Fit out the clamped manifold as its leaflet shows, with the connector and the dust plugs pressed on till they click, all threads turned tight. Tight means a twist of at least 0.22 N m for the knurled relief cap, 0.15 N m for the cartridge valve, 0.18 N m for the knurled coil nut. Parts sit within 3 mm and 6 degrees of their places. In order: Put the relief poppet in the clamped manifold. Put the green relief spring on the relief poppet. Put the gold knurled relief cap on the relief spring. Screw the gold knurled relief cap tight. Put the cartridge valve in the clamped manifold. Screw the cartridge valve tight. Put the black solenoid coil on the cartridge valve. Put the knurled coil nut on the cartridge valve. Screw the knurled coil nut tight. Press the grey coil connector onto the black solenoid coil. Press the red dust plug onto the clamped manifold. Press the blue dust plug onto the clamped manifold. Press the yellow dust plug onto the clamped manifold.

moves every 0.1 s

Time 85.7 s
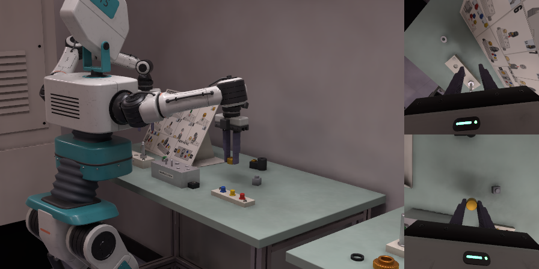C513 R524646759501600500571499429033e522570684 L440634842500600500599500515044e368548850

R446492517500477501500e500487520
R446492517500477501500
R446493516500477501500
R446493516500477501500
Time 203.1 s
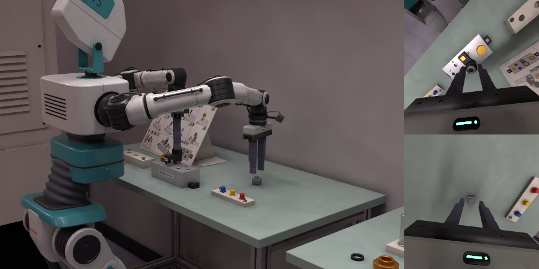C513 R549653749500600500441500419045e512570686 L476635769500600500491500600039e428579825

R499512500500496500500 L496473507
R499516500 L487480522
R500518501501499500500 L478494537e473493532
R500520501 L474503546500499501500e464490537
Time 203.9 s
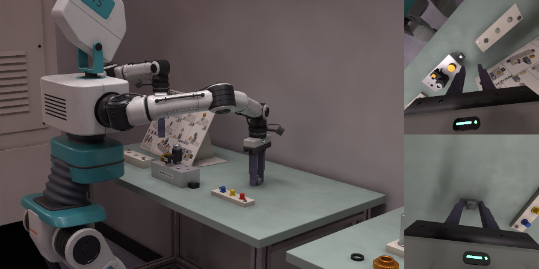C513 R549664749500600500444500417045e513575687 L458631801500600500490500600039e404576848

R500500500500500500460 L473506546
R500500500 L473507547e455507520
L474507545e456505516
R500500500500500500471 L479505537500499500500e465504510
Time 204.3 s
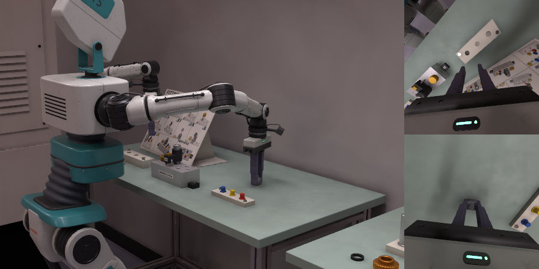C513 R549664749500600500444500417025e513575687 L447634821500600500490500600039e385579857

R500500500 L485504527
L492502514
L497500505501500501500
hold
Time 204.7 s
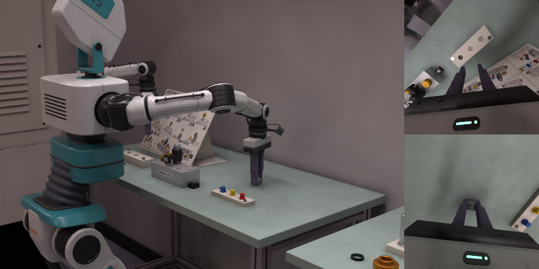C513 R549664749500600500444500417025e513575687 L444634826500600500490500599039e377581859

hold
hold
R496486501500498500500
R489472502500495500500
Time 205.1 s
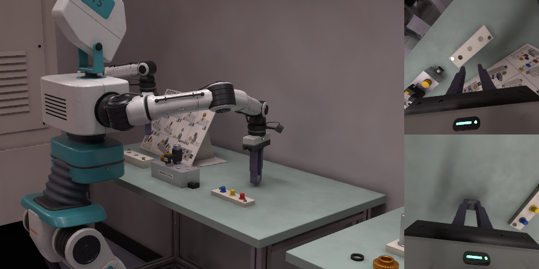C513 R548660750500600500445500416025e513574686 L444634826500600500490500599039e378580859

R475469504500489500500
R462474505500483500500
R455476506500480500500
R452477507500479501500e496485495
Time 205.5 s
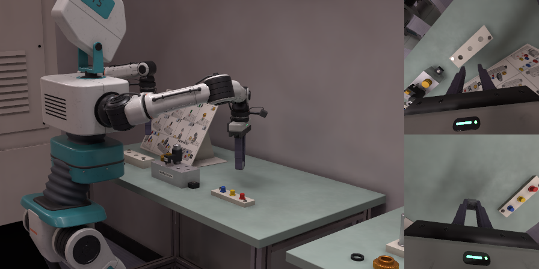C513 R531649752501600501468501405025e512567681 L444634826500600500489500599039e378580859

R452479507499478501500e496485500
R452479507499478501500e496486501
R452478507500479501500e496487503
R452478507500479501500e496488505
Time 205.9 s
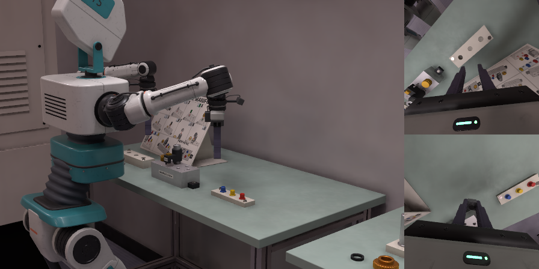C513 R511639756501600500500500400025e510561681 L444634826500600500490500599039e378580859

R453478508500479501500e495487509
R453479508499479501500e495486512 L500500500
R453479507499479501500e495486514
R452479507500479501500e494485515
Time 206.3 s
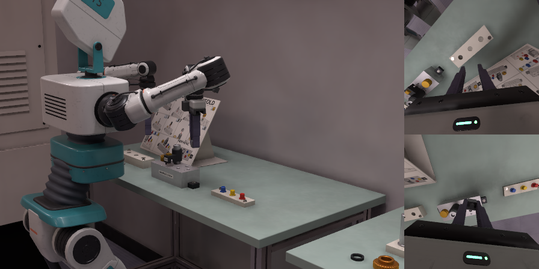C513 R490630759501600500532500405025e507555686 L444634826500600500489500599039e378580859

R452479507500479501500
R454482507500479501500
R460498506500482501500
R468515505500486501500
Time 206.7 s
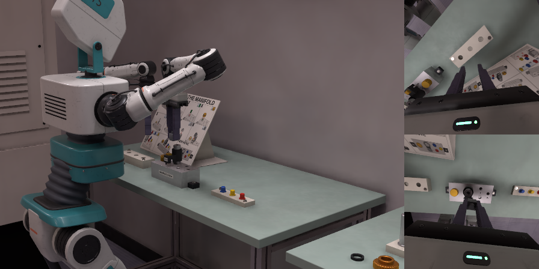C513 R472626762501600500558500418025e505550694 L444634826500600500489500599039e378580859

R481525503500491501500
R493525501e502507508
R499517500
R501508500
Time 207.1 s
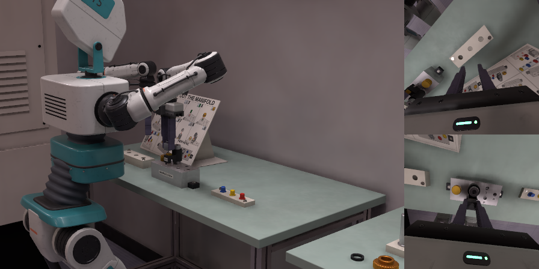C513 R468635763500600500562500422025e505552699 L444634826500600500490500599039e378580859

R500504500 L500500500
R500502500
hold
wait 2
R500502500500501500500
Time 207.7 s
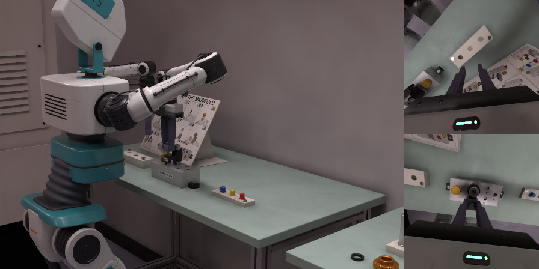C513 R468636763500600500562500422025e506553699 L444634826500600500489500599039e378580859

R500504500
R500507499500501500500
R500509499
R500510500
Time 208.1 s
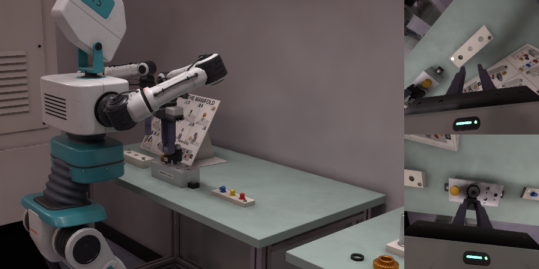C513 R468638763500600500561500421025e506554700 L444634826500600500490500599039e378580859

R500511501
R500510501
hold
hold
R500502500
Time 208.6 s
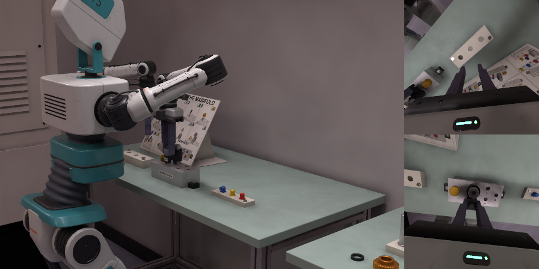C513 R468639763500600500561500421025e506555700 L444634826500600500490500599039e378580859

R500499500
R500498501
hold
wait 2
R500498501500500500510
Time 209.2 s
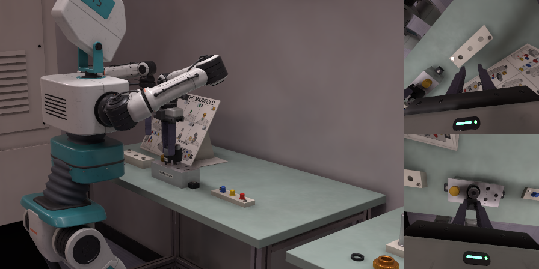C513 R468639763500600500561500421025e506555700 L444634826500600500489500599039e378580859

hold
hold
hold
hold
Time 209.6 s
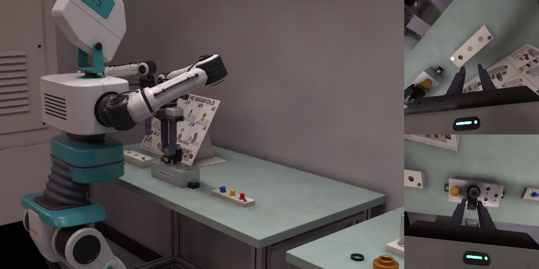C513 R468639763500600500561500421035e506555700 L444634826500600500489500599039e378580859

R500500499
hold
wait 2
R500484500
R501469498500502499497
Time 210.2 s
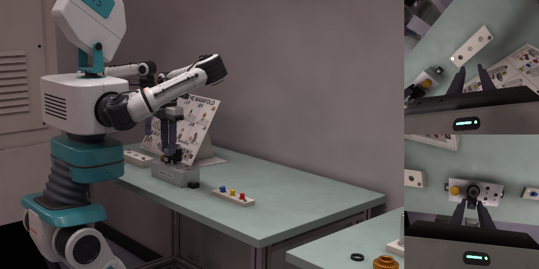C513 R468636763500600500561500421035e506554699 L444634826500600500490500599039e378580859

R508468491500512499500e495484481
R517477483500524500500e497488470
R528492473500538501500e501497459
R536506465500549501500e502505452
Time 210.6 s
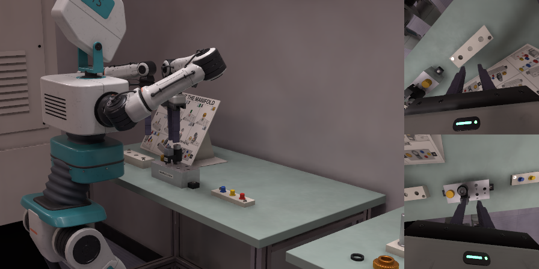C513 R475626756500600500530500405032e505549687 L444634826500600500489500599039e378580859

R539513462500553500500e500510451
R539514462499554500500e498514452
R539513463499554500500e496516455
R539513463499554499500e495518457
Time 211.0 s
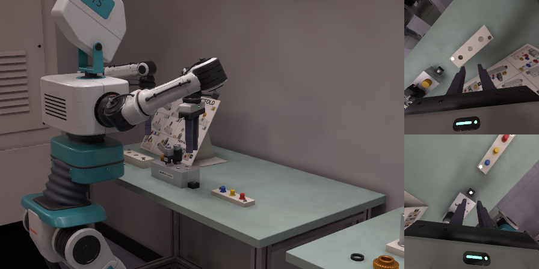C513 R492632739499600501451500413032e504555665 L444634826500600500490500599039e378581859

R539513462499554499500
R539513462499554499500e493530461
R540513462499554499500e492535464
R540514462499554499500e490532469
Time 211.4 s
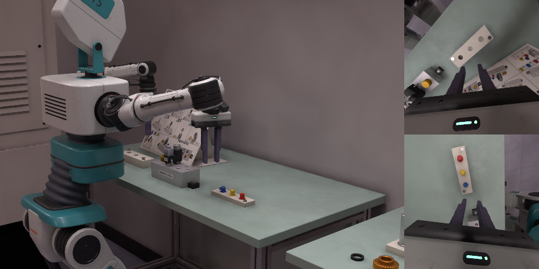C513 R509638722499600501403500476032e500568647 L444634826500600500490500599039e378581859

R540514462499554499500
R540513462499554500500
R539513463499552500500
R535515467499548499500
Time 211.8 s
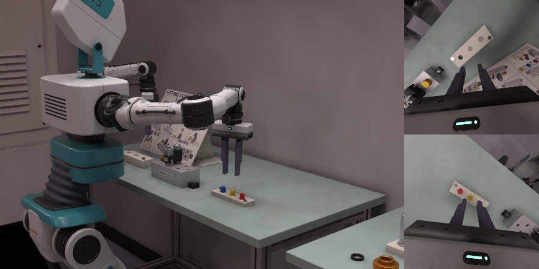C513 R525644706499600501416498554032e495578637 L444634826500600500489500599039e378580859

R525520477499533499500
R513522488499517499500
R505517496
R502509499
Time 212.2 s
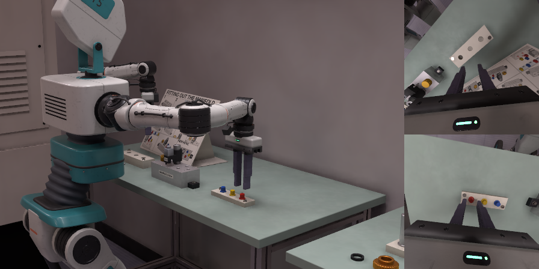C513 R532652699499600500438499578032e493582635 L444634826500600500489500599039e378580859

R501503500500500499500
R500501500
hold
hold
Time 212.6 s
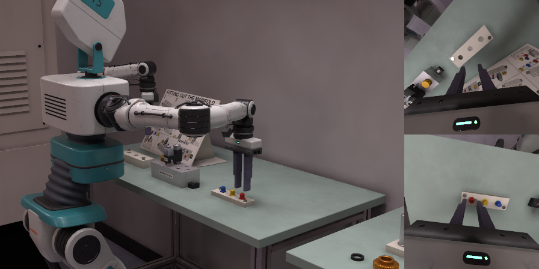C513 R532653699500600500438500578032e493582634 L444634826500600500489500599039e378580859

hold
R500506500
R500513500
R500517500
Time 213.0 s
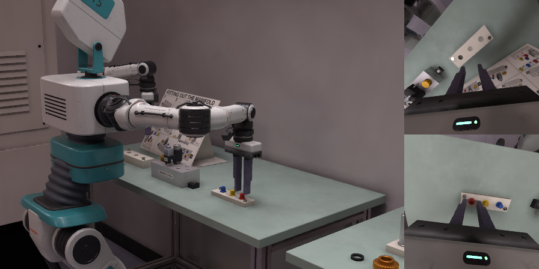C513 R532657699500600500438500578032e493582635 L444634826500600500490500599039e378580859

R500517500
R500511500
hold
hold
R500502500500500500468
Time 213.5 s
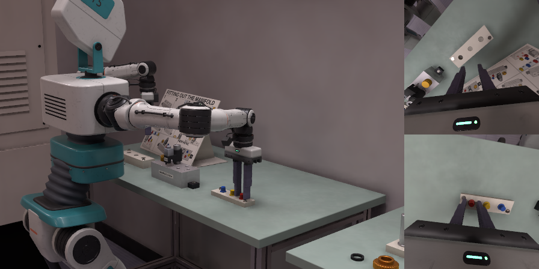C513 R532660699500600500438500578032e494583635 L444634826500600500490500599039e378580859

hold
hold
hold
hold
hold
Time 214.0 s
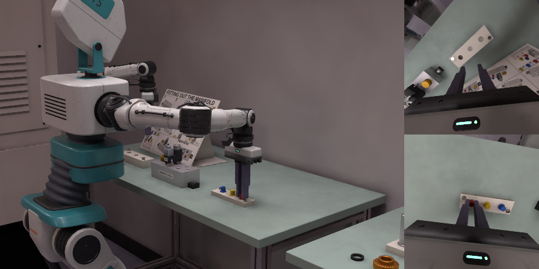C513 R532660699500600500438501578014e494583635 L444634826500600500489500599039e378580859

hold
hold
R499487501
R496473504
R488469512
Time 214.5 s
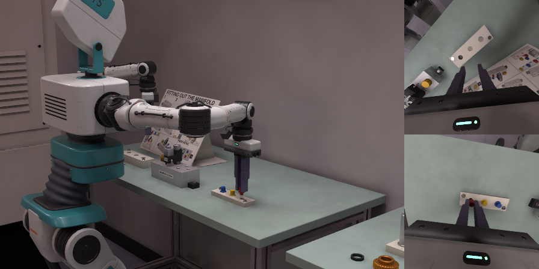C513 R531653700500600500438500578014e493582635 L444634826500600500489500599039e378580859

R478474521
R470482529
R465489534
R463493535
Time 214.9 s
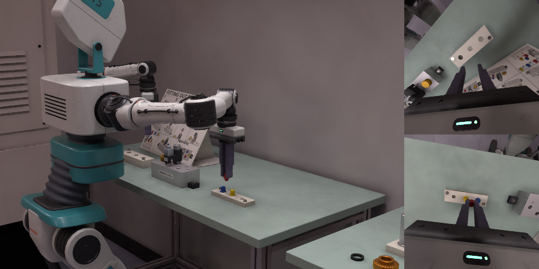C513 R518646713501600499438501578014e497578640 L444634826500600500489500599039e378580859

R463494535
R464494535
R464493534
R463493535
